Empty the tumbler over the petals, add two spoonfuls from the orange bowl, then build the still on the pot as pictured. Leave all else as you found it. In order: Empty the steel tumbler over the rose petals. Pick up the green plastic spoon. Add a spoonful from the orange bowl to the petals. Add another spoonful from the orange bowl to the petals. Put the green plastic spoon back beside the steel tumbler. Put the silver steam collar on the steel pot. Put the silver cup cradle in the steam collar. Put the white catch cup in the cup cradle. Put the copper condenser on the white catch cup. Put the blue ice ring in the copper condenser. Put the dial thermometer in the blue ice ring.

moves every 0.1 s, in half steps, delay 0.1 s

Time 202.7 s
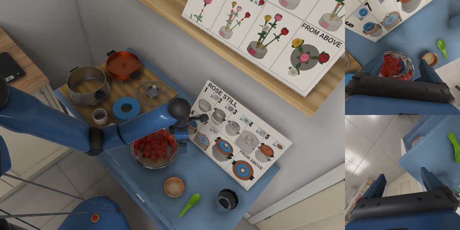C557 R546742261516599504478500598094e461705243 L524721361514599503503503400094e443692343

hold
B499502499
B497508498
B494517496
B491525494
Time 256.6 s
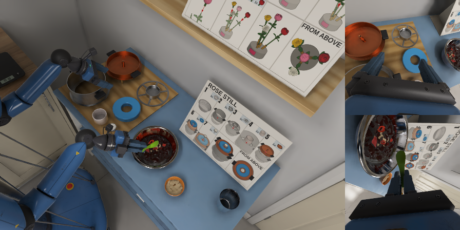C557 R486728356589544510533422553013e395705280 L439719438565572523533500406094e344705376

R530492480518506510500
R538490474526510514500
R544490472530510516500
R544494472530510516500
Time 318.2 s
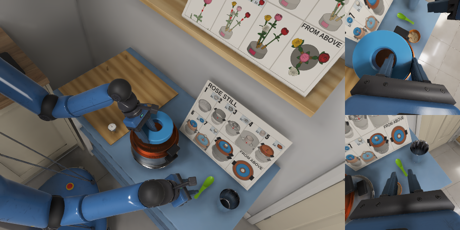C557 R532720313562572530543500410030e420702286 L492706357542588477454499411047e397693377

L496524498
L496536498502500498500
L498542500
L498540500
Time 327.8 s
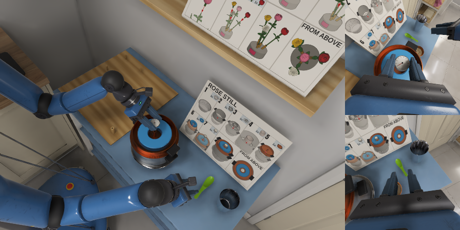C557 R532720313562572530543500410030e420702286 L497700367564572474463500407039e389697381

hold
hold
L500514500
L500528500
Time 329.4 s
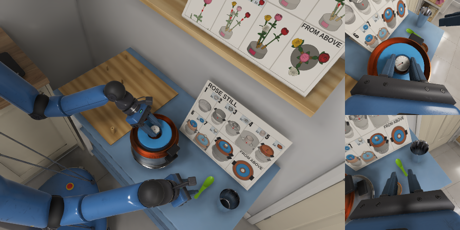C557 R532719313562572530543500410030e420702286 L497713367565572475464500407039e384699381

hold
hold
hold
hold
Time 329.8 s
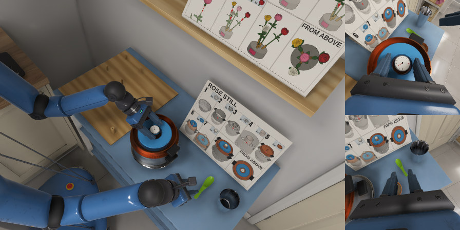C557 R532720313562572530543500410030e420702286 L497714367565572475464500407061e384699381

hold
hold
hold
hold
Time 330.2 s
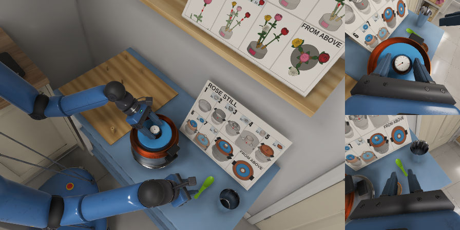C557 R532719313562572530543500410030e420702286 L497713367565572475464500407061e384699381

L500484500
L496468500
L484458508500498500500
L466456516500496500500
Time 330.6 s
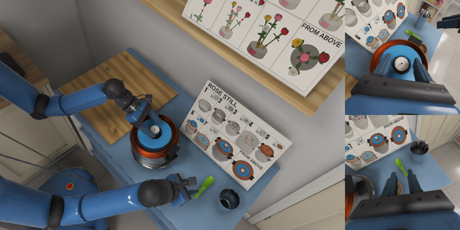C557 R532719313562572530543500410030e420702286 L497710367565572475464500407061e385699382

L440466529500492498500
L418480543498488498500
L408486547498486498500
L408486547500486498500
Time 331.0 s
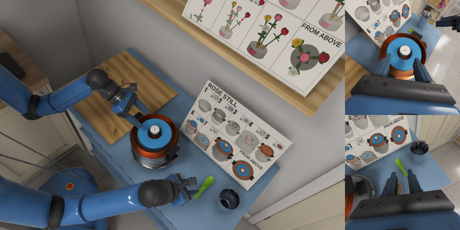C557 R532720313562572530543500410030e420702286 L482702375567571479471500404061e377702383

L408486547500488498500
L412486545500488498500
L428490537500490500500
L448494528500492500500
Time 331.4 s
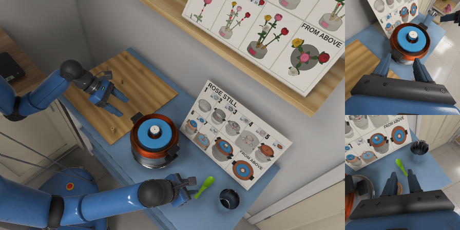C557 R532719313562572530543500410030e420702286 L462699385570569486480500402061e359705383

L474498514
L492500504
hold
hold
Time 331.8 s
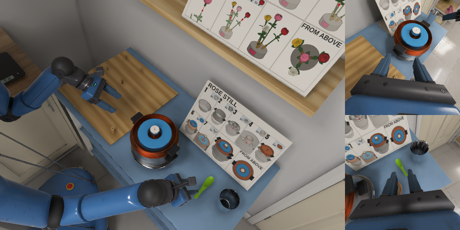C557 R532719313562572530543500410030e420702286 L457698387571569487482500402061e353705382

hold
hold
hold
hold
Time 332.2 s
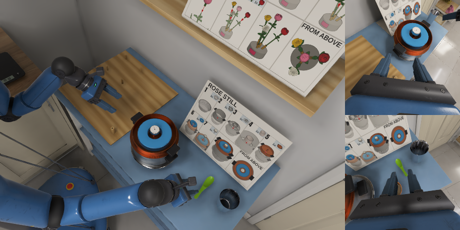C557 R532719313562572530543500410030e420702286 L457698387571570487482500402061e353705382

hold
hold
hold
hold
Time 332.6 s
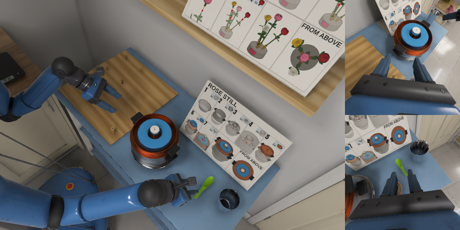C557 R532719313562572530543500410030e420702286 L457698387571570487482500402061e353705382

hold
hold
hold
hold
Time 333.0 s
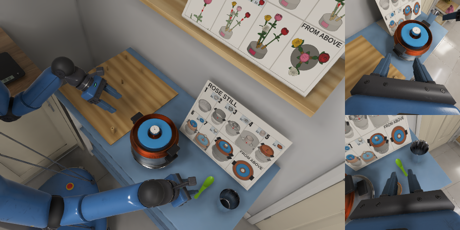C557 R532719313562572530543500410030e420702286 L457698387571570487482500402061e353705382

hold
hold
hold
hold
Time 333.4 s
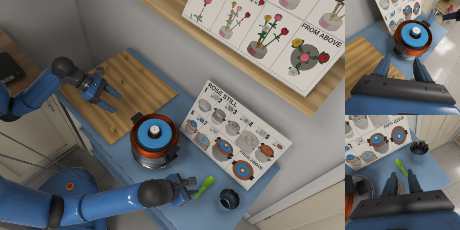C557 R532719313562572530543500410030e420702286 L457698387571570487482500402061e353705382

hold
hold
hold
hold
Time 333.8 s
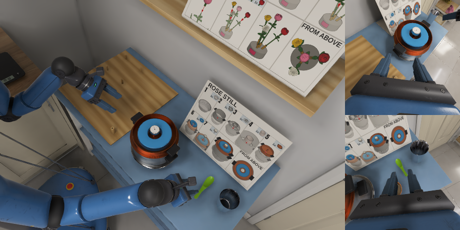C557 R532719313562572530543500410030e420702286 L457698387571570487482500402061e353705382

done
